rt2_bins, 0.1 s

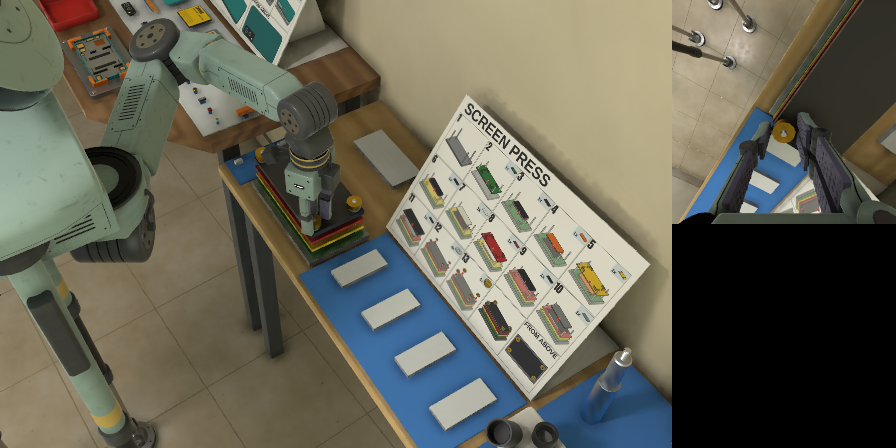R 545 -51 104, 0 0 -100, 82 57 0, 34. Camera 154 -799 1099, 32 55 -77, 86 -51 -1

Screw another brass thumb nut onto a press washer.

0 128 128 128 128 128 128 178
